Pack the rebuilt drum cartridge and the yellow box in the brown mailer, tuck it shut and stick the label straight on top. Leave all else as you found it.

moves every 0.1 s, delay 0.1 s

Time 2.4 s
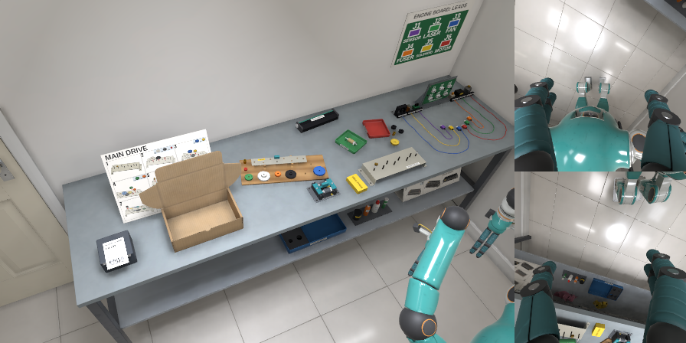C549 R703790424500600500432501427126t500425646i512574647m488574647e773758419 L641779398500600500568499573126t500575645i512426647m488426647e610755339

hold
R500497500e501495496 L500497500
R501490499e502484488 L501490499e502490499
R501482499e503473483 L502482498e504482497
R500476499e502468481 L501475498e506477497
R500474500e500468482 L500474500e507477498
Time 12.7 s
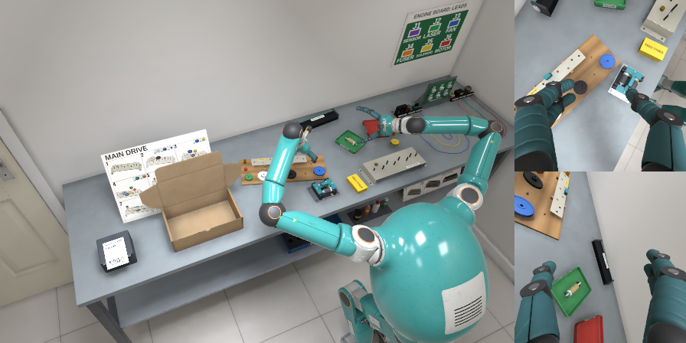C549 R617785565422542546493420560126t500425646i512574647m488574647e737762532 L552785520531588536576500435074t500546646i512455647m488455647e516769435

hold
hold
hold
hold
hold
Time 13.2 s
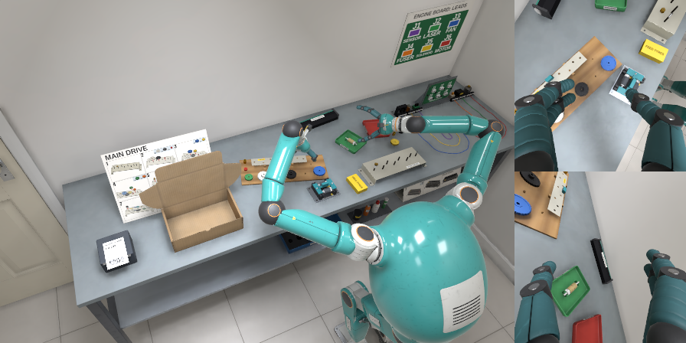C549 R617785566422542546493420560126t500425646i512574647m488574647e737762532 L552785521531588536576500435074t500546646i512455647m488455647e515769436

hold
R499503489497501493500t500505500i500495500m500495500
R499506479493502486500t500512500i500488500m500488500
R499506474492502483500i500491500m500491500
R499507474492502483500t500507502i500495501m500495501
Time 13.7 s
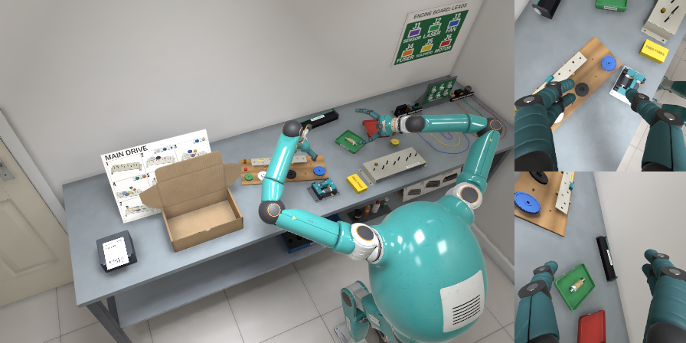C549 R617787562427551545487424564121t500430646i512568647m488568647e734759533 L552785521531588536576500435074t500546646i512455647m488455647e515769436

R498507474492503483500t500498500i500499500m500499500
R498507475491503483500t500500499i500498499m500498499
R498507475491502483500i500498499m500498499
R498507475492502483500t500503500i500500499m500500499
R498507475492503483500t500514502i500489502m500489502e466490504
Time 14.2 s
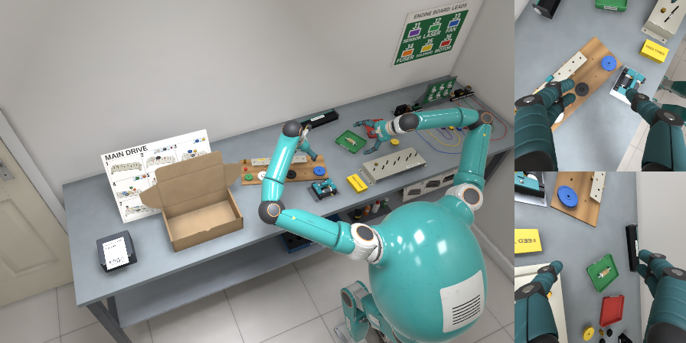C549 R617791547452579537467444576108t500436645i512562647m488562647e717749535 L552785521531588536576500435074t500546646i512455647m488455647e515769436

R498508475492503483500t500501500i500499500m500499500
R498509476491502483500i500501500m500501500
R498509476492502483500
R498510476492502483500
R498512476492502483500
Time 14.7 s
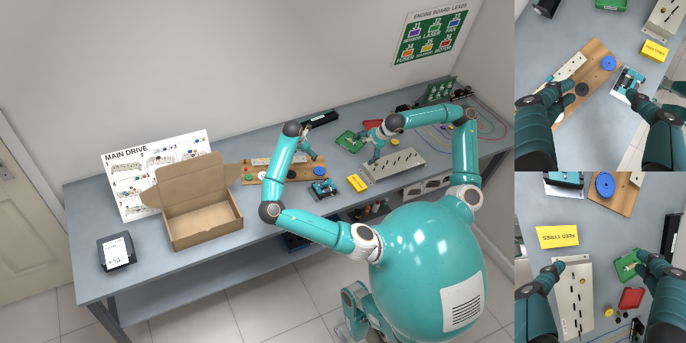C549 R617796534478594527458466584105t500438646i512560647m488560647e702745535 L552785521531588536576500435074t500546646i512455647m488455647e515769436

R498517477491503483500
R498522479491503484500
R498530481492502485500
R498534485493502486500e469512501
R499524491495502491500e480508500
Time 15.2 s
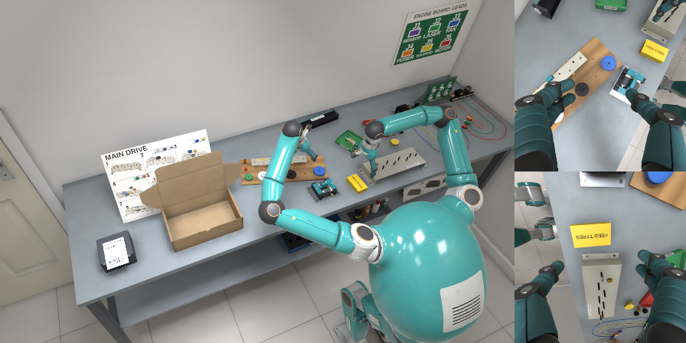C549 R617806522509599513455493589107t500437646i512561647m488561647e683747534 L552785521531588536576500435074t500546646i512455647m488455647e515769436

hold
hold
R500500500
R499503500
R496515499500499500500
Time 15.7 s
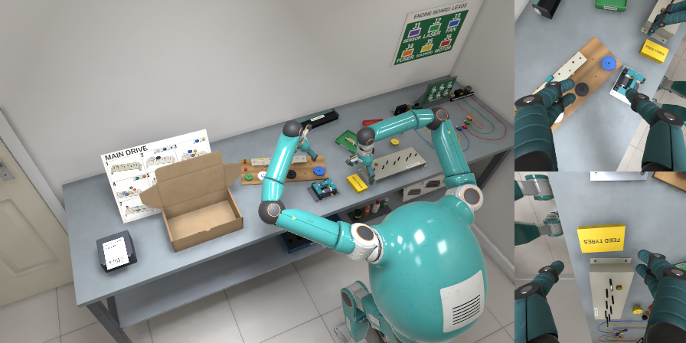C549 R617812520517598508457500590107t500437646i512561647m488561647e678749534 L552785521531588536576500435074t500546646i512455647m488455647e515769436

R494527498
R495533499500499500500
R498531500
R500525500
R500519500
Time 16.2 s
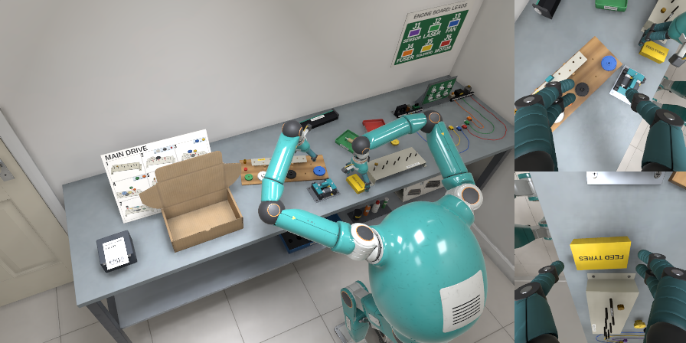C549 R615826519517598508456500590107t500437646i512561647m488561647e675755537 L552785521531588536576500435074t500546646i512455647m488455647e515769436

R500510500
R500503500
hold
Rt500505500i500496500m500496500
hold
Rt500505500i500496500m500496500
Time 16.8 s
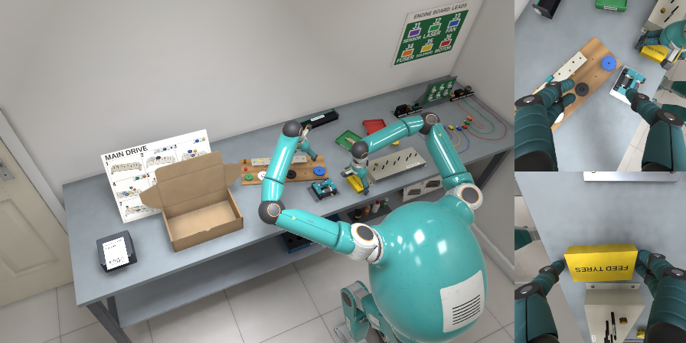C549 R615831519517598508455500590103t500439646i512560647m488560647e674758538 L552785521531588536576500435074t500546646i512455647m488455647e515769436

Ri500496500m500496500
Rt500502500i500495500m500495500
hold
Rt500502500i500495500m500495500
Rt500503500i500495500m500495500
Rt500503500i500495500m500495500
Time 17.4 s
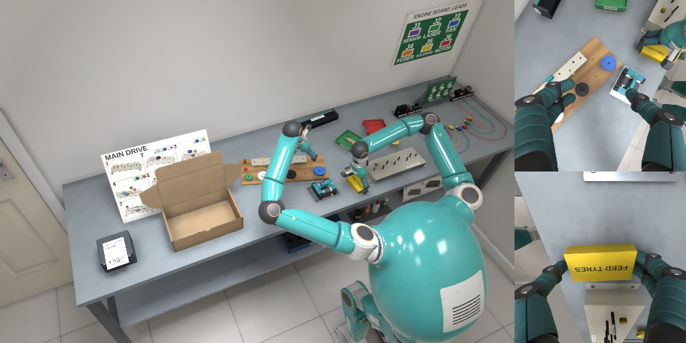C549 R615831519517598509455500590093t500444645i512553647m488553647e674758538 L552785521531588536576500435074t500546646i512455647m488455647e515769436

Rt500503500i500495500m500495500
Rt500499500i500499500m500499500
Rt500506500i500495500m500495500
Rt500514500i500491500m500490500
Rt500521500i500486500m500486500
Rt500519500
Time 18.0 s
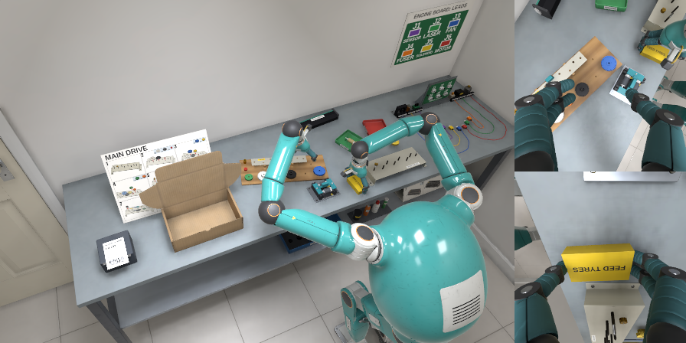C549 R615831519517598508455500590085t500447645i512549647m488549647e674758538 L552785521531588536576500435074t500546646i512455647m488455647e515769436

Rt500520499i500483499m500483499
hold
Rt500520499
hold
R500498500
R500488500e501491496
R500475500
R500463500
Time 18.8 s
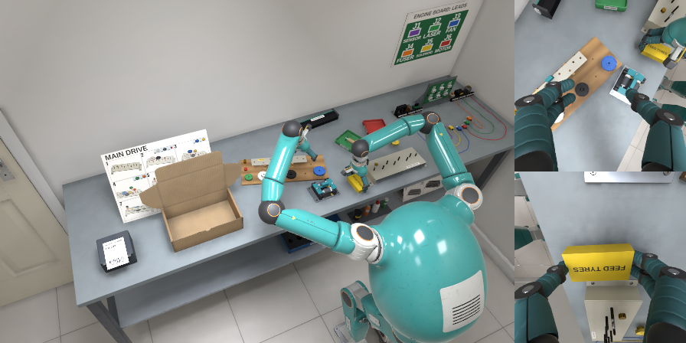C549 R615827519517598509455500590083t500448646i512548647m488548647e674756537 L552785521531588536576500435074t500546646i512455647m488455647e515769436

R500456500500499500500
R501454501500497500500
R503457502500493500500e507481491
R504468503500488499500
R505479504500484500500
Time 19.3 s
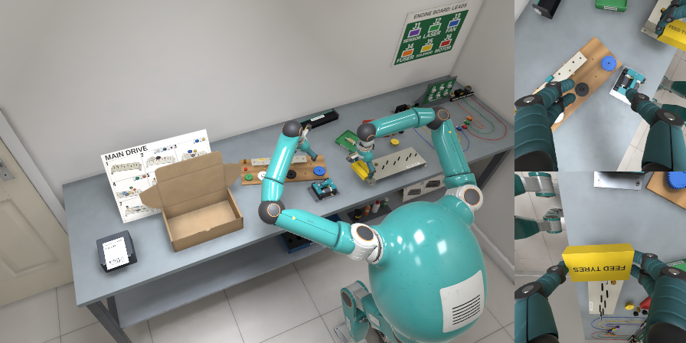C549 R616803520516598510446500584083t500448646i512548646m488548647e678746532 L552785521531588536576500435074t500546646i512455647m488455647e515769436

R506488506500483500500
R506492506500483500500
R506495506500482500500
R506496506500482500500
R508497506500482500500
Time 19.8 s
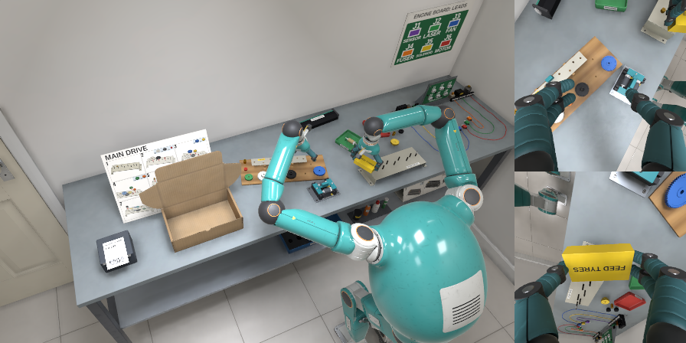C549 R618799523512598514424500565083t500448646i512548646m488548647e683746534 L552785521531588536576500435074t500546646i512455647m488455647e515769436

R510498507501483500500e514500503
R512498508501483500500e517500503
R513497509500482500500
R515497510500482500500
R517497511500483500500
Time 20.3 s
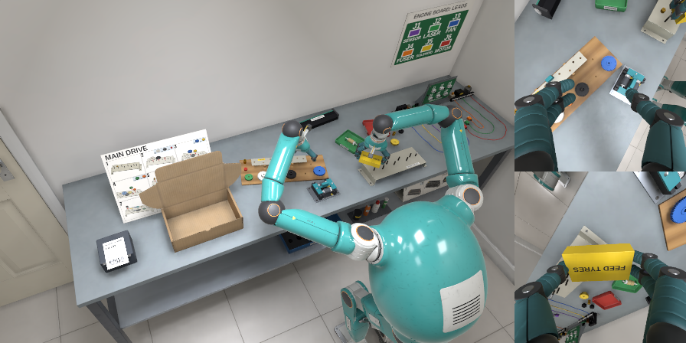C549 R625797528506598518406500533083t500448646i512548646m488548646e693748536 L552785521531588536576500435074t500546646i512455647m488455647e515769436

R520498512500483500500
R521497512500482500500
R523497513500482499500
R525497514500483499500e532506499
R527498515500483500500e535508498
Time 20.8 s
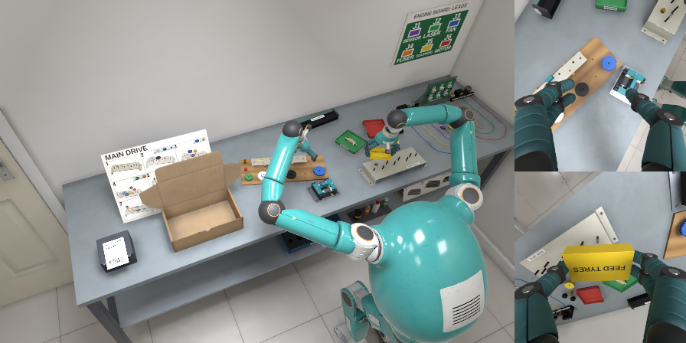C549 R635796534501598519400500504083t500448646i512548646m488548646e705751538 L552785521531588536576500435074t500546646i512455647m488455647e515769436

R527497515500482500500e535509497
R528497515500482500500e533509495
R528497516500482500500e534509493
R528497516500482500500e533509491
R526498514500484499500
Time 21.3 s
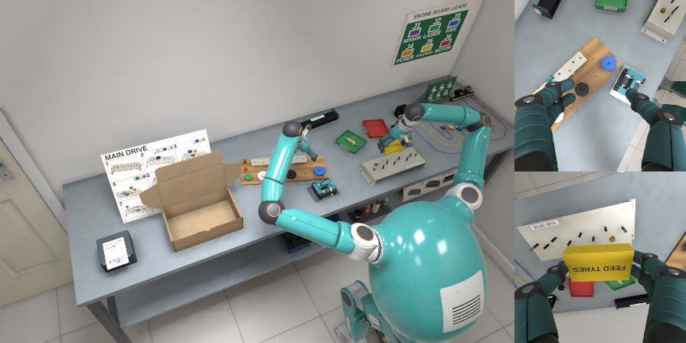C549 R650794542494598518404500471083t500448646i512548646m488548646e724756536 L552785521531588536576500435074t500546646i512455647m488455647e515769436

R516499509500490499500
hold
hold
hold
B500500499
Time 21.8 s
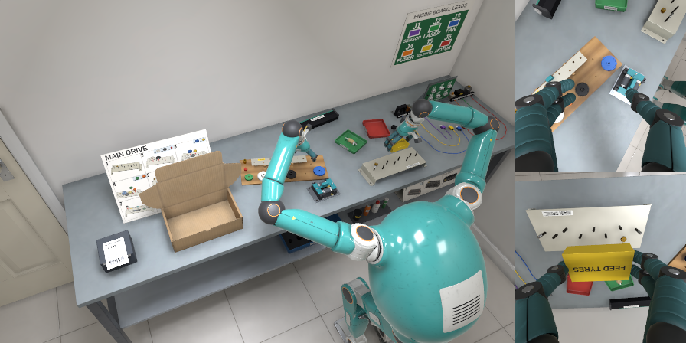C549 R656794545493598517409500459083t500448646i512548646m488548646e732758534 L552785521531588536576500435074t500546646i512455647m488455647e515769436

B506498491
B518494476
R500501502500500501500 B530490458
B540487445
R501501503 B546484436
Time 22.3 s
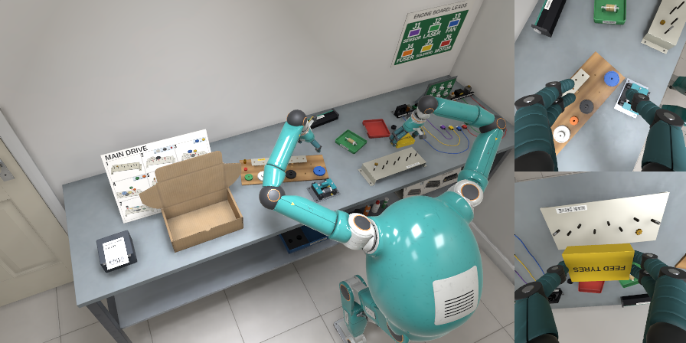C549 R669794556494598518405500470083t500448646i512548646m488548646e743758536 L563785544535588532568500426074t500546646i512455647m488455647e517769464

B548483433
B546484436
B540486443
B532489455
B521493471
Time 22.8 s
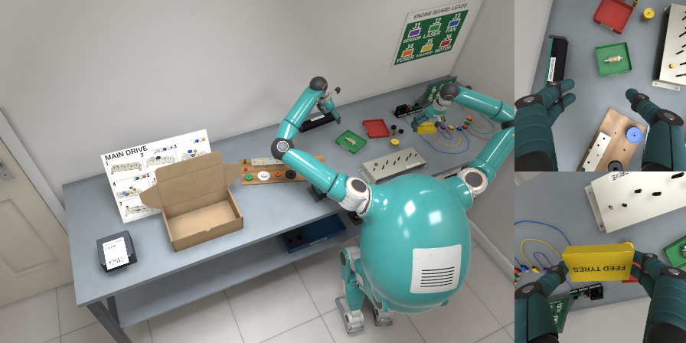C549 R696794574498598519400500490083t500448646i512548646m488548646e763758538 L590785584541588524551500414074t500546646i512455647m488455647e527769510

B508497488
hold
hold
hold
hold
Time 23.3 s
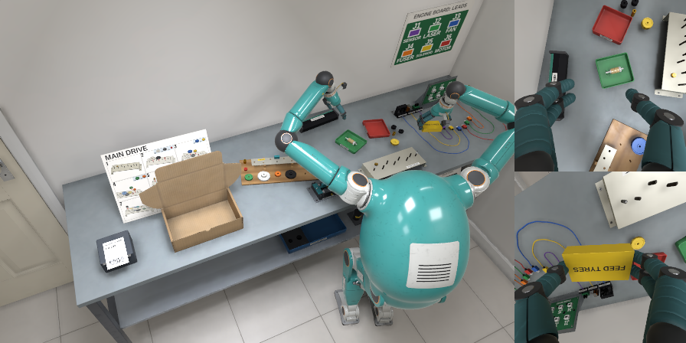C549 R701794575498598519400500494083t500448646i512548646m488548646e768758538 L595784588541588523548500412074t500546646i512455647m488455647e531769522

hold
hold
hold
hold
L494509516
L487517531
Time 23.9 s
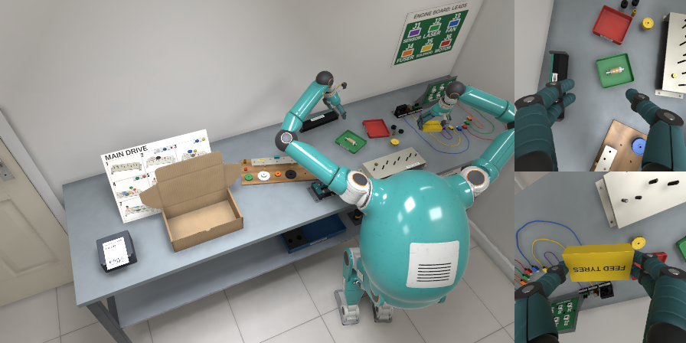C549 R701794576498598519400500494083t500448646i512548646m488548646e768758538 L595785589541588523548500412074t500546646i512455647m488455647e531769522

L485521538
L484521537
L485521536
L486522535
L487524532
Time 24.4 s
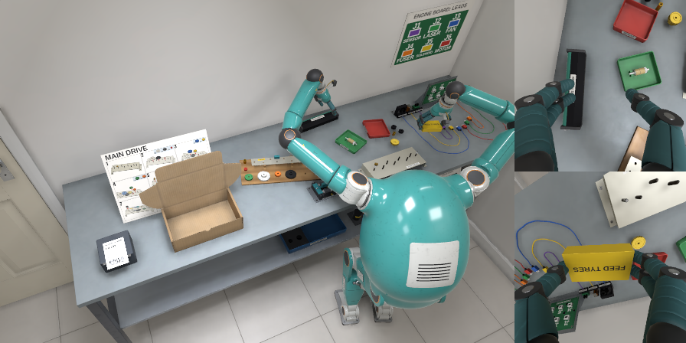C549 R701794576499598519400500494083t500448646i512548646m488548646e768758538 L587795607542588522548499412074t500546646i512455647m488455647e536775531

L488527527
L491530522
L494530516
L496520509
hold
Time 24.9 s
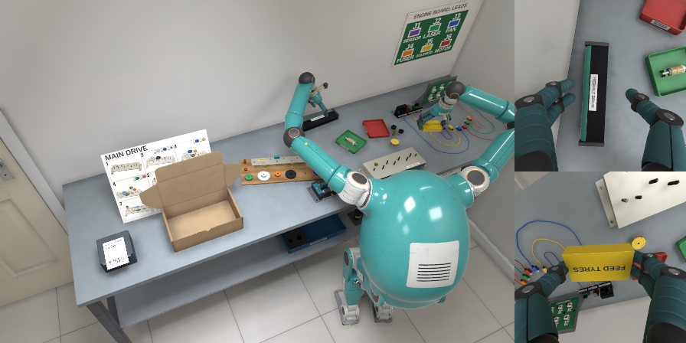C549 R701794576499598519400500494083t500448646i512548646m488548646e768758538 L582810621542588522548499412074t500546646i512455647m488455647e541781538

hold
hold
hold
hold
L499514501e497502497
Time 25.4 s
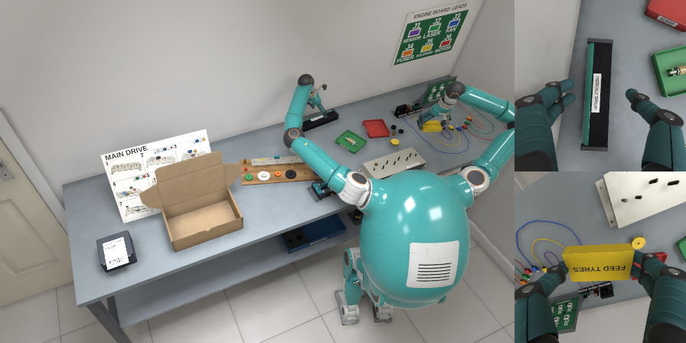C549 R701794576498598519400500494083t500448646i512548646m488548646e768758538 L581812622541588523548500412074t500546646i512455647m488455647e541782538

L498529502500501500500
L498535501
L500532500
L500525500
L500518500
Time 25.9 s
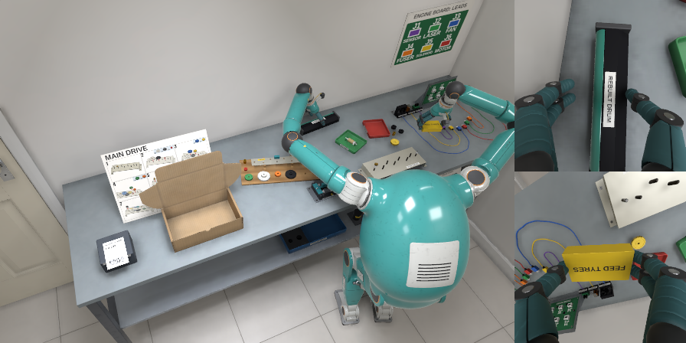C549 R701794576498598519400500494083t500448646i512548646m488548646e768758538 L581826622542588522547500412075t500548646i512455647m488455647e539786537

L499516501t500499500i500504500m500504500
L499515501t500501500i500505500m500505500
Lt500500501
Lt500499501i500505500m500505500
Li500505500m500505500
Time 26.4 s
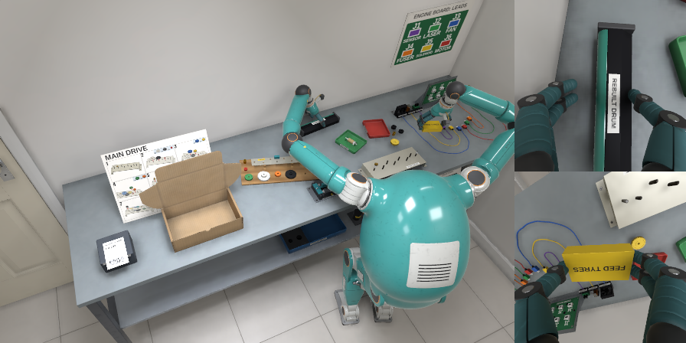C549 R701794575498598519400500494083t500448646i512548646m488548646e768758538 L581827622544587521547498412073t500550645i512459647m488459647e539788537

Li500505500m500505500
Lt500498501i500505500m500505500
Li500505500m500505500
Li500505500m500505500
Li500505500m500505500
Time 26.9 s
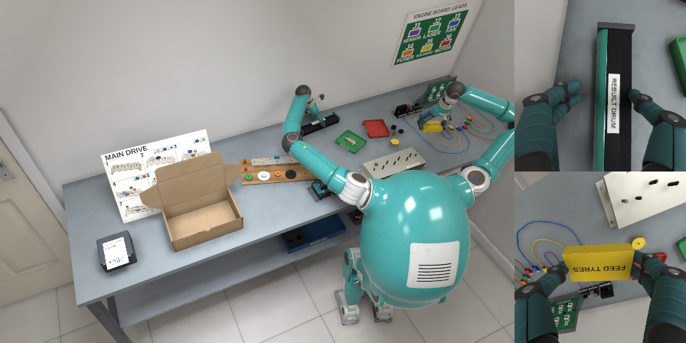C549 R701794575498598519400500494083t500448646i512548646m488548646e768758538 L581827622544587521547498412066t500550645i512466647m488466647e539788537

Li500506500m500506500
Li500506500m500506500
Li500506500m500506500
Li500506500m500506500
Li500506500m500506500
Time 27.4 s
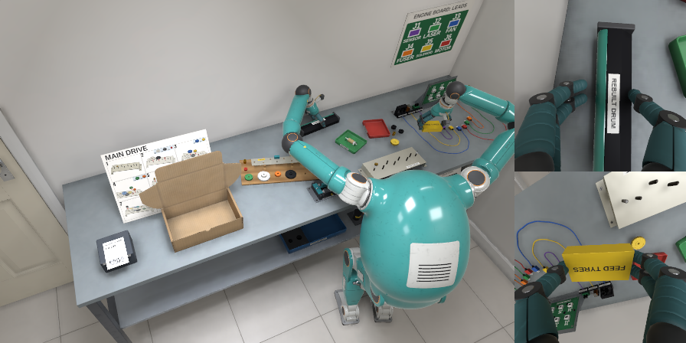C549 R701794575498598519400500494083t500448646i512548646m488548646e768758538 L581827622544587521547498412059t500550645i512474647m488474647e540788537

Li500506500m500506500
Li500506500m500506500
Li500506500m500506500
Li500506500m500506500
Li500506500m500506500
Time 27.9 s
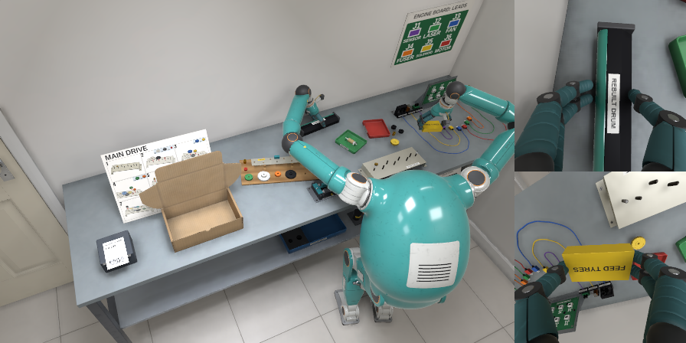C549 R701794575498598519400500494083t500448646i512548646m488548646e768758538 L581827622544587521547498412049t500550645i512483647m488483647e540788537

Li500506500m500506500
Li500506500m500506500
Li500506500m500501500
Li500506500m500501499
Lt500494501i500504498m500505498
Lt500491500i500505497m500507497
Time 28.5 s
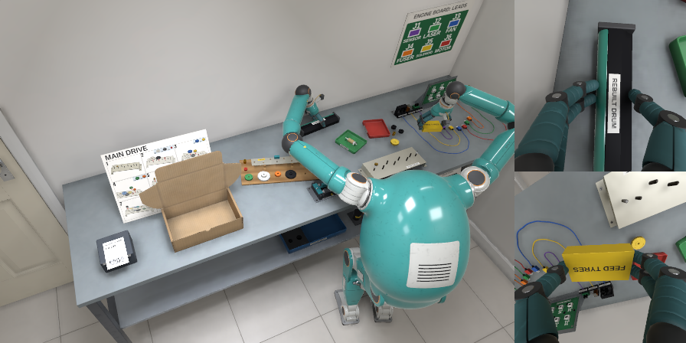C549 R701794575498598519400500494083t500448646i512548646m488548646e768758538 L581827622544587521547498412044t500550644i512490647m488488647e540788537

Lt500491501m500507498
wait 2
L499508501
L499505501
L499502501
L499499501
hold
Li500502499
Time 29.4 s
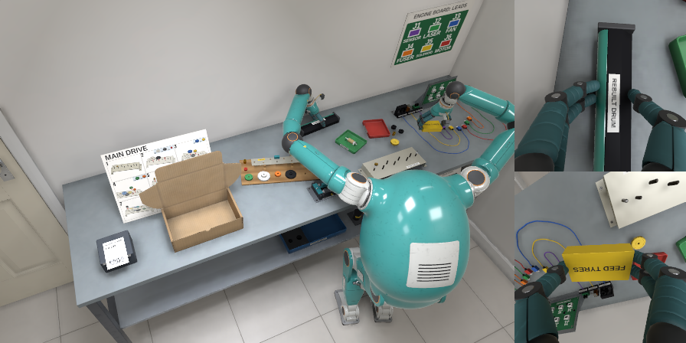C549 R701794576498598519400500494083t500448646i512548646m488548646e768758538 L581826622542588521547498412042t500549645i512492646m488488647e540787537

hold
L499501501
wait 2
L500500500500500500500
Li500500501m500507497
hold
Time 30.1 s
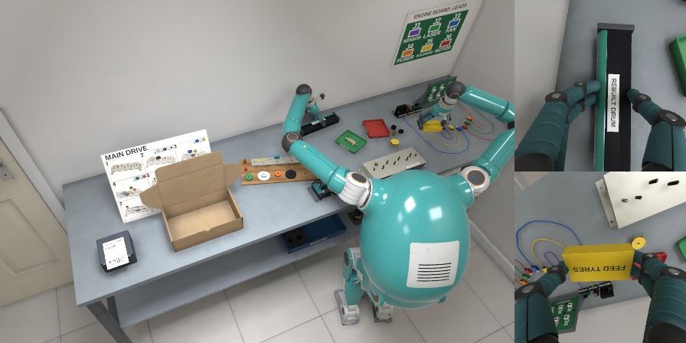C549 R701794576498598519400500494083t500448646i512548646m488548646e768758538 L581826622542588521547499412041t500548645i512492646m488488648e540787537

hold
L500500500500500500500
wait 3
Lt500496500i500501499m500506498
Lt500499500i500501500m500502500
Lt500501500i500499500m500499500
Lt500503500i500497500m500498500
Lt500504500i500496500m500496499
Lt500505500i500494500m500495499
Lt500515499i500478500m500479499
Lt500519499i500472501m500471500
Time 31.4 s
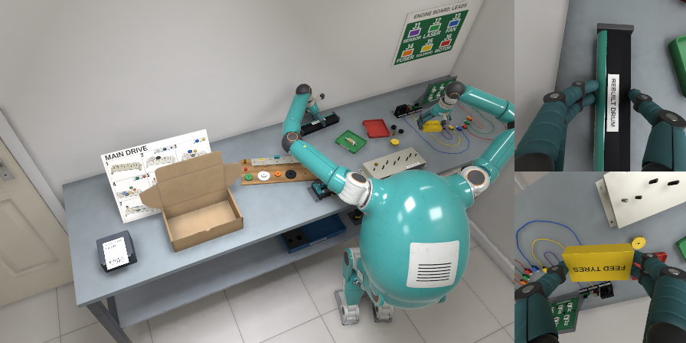C549 R701794576498598519400500494083t500448646i512548646m488548646e768758538 L581826622542588521547499412050t500552646i512487646m488483647e540787537

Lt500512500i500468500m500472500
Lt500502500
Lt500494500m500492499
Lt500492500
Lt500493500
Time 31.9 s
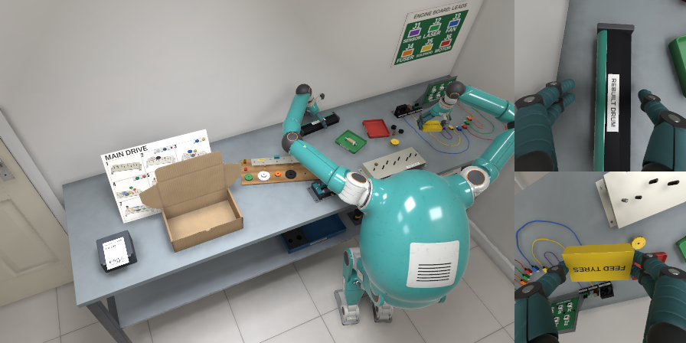C549 R701794576498598519400500494083t500448646i512548646m488548646e768758538 L581826622542588521547499412092t500563645i512454647m488453647e540787537

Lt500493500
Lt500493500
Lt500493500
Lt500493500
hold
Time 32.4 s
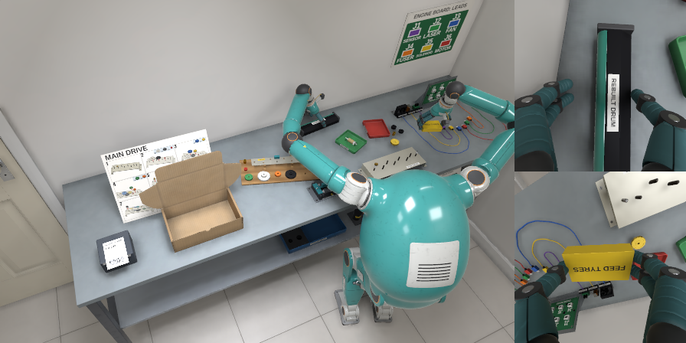C549 R701794576498598519400500494083t500448646i512548646m488548646e768758538 L581826622542588521547499412083t500553645i512453647m488453647e540787537

L500499500
L499493500501499501500
L499487499t500500501i500501500m500501500
L500486493t500496500i500505500m500505500
L501487488t500493500i500507500m500507500
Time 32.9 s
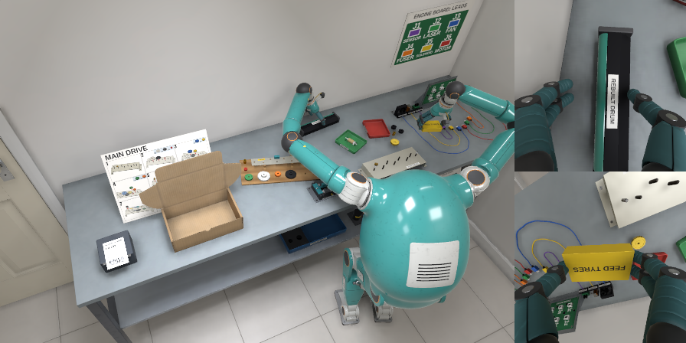C549 R701794576498598519400500494083t500448646i512548646m488548646e768758538 L581822621541588523548500412079t500549646i512453647m488453647e539785536

L500488485500499500500t500498500i500502500m500502500
L500490485t500492500i500506500m500506500
L500495490t500502500i500497500m500497500
hold
hold
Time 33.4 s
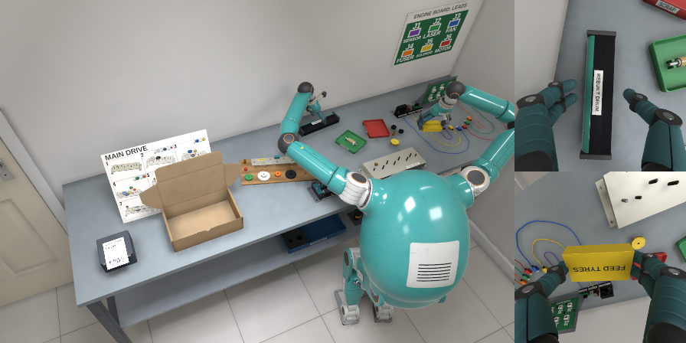C549 R701794576498598519400500494083t500448646i512548646m488548646e768758538 L581817615541588523549500413066t500542646i512459647m488459647e535783531

hold
L500515500
L500529500
L500530500
L500522500
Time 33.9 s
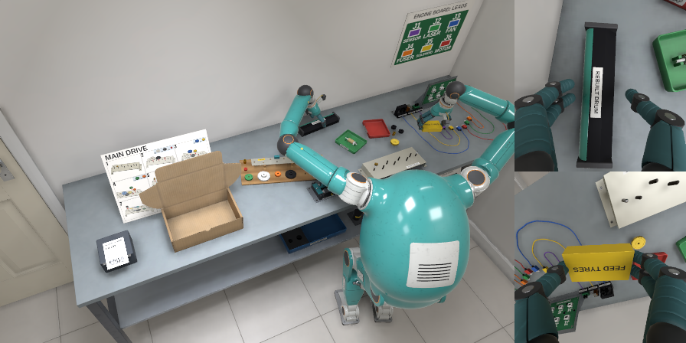C549 R701794576498598519400500494083t500448646i512548646m488548646e768758538 L581824615541588523549500413073t500546646i512455647m488455647e534786531

L500512499
hold
L500502500
Lt500496500i500504500m500504500
Lt500495500i500505500m500505500
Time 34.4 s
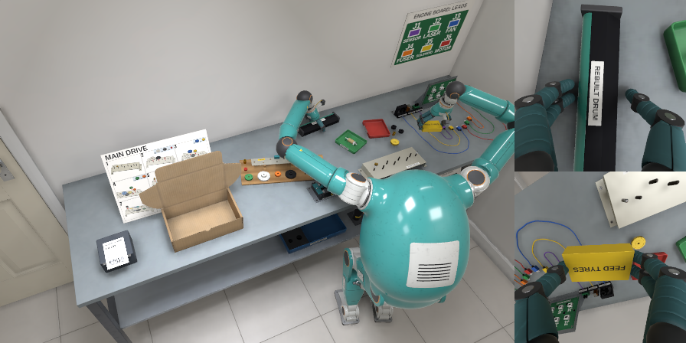C549 R701794576498598519400500494083t500448646i512548646m488548646e768758538 L581829615541588524549501413074t500546646i512455647m488455646e534788530

Lt500495500i500505500m500505500
L500501499499500500500t500495500i500505500m500505500
Lt500495500i500505500m500505500
Lt500495500i500505500m500505500
Lt500495500i500505500m500505500
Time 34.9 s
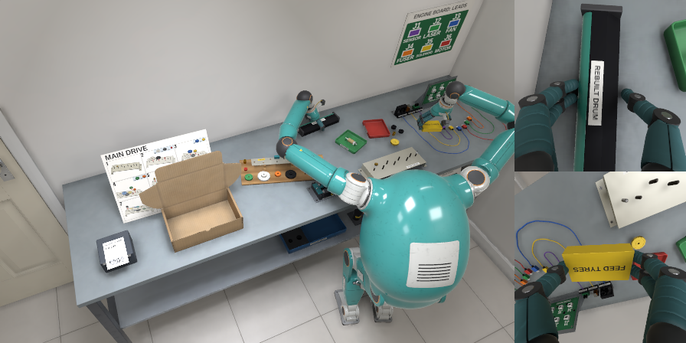C549 R701794576498598519400500494083t500448646i512548646m488548646e768758538 L581829615541588523549500413061t500538646i512462647m488458646e534788530

Lt500495500i500499500m500505500
Lt500495500i500499500m500505501
Lt500495500m500505501
Lt500500499
Lt500501500m500505500
Lm500505500
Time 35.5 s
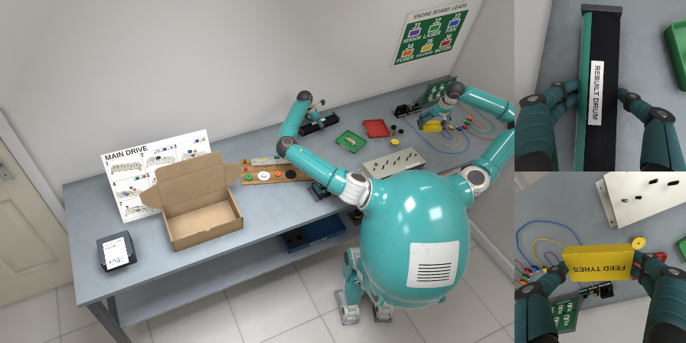C549 R701794576498598519400500494083t500448646i512548646m488548646e768758538 L581829615541588523549501413054t500533645i512462647m488462647e534788530

Lm500505500
Lm500505500
Lm500505500
Lt500496500i500503500m500503500
Lt500489498i500508499m500508499
Lt500483496i500513498m500513498
Lt500483495i500514498m500515497
Lt500482495i500515497m500516497
Lm500516497
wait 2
L500488500
L500474500
